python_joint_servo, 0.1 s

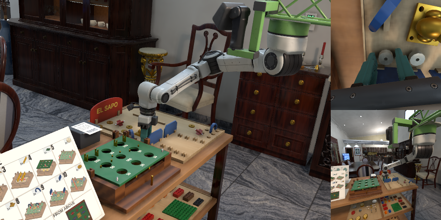R joints 29 78 -112 102 73 -72 -117, 822 142 30, 0 0 -100, 27 -96 0, 38. Torso joints 478. Base. Camera -3 1368 720, 48 -80 -35, -84 -54 8
arm.servo_j([0.498, 1.356, -1.950, 1.782, 1.266, -1.259, -2.037])
arm.gripper.move(0.038)
torso.move(0.478)
base.move(0.000, 0.000, 0.000)

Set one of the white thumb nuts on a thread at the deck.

arm.servo_j([0.497, 1.352, -1.953, 1.778, 1.261, -1.255, -2.038])
